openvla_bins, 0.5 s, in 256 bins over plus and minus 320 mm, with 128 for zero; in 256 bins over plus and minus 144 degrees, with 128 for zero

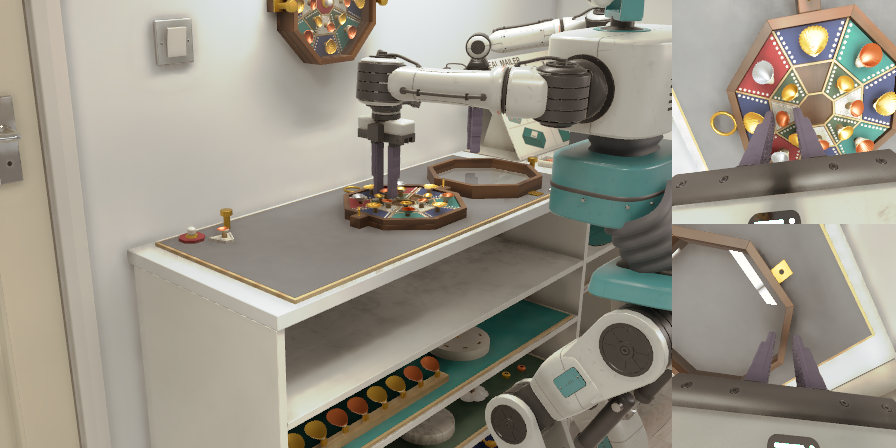R 359 -203 2070, 1 95 32, -6 -32 95, 27. L 112 -75 1789, 1 95 32, 71 22 -67, 30. Base. Camera 550, -1 -95 -32

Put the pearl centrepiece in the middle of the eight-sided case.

128 128 128 128 128 128 55 127 121 125 128 128 128 54 128 128 128
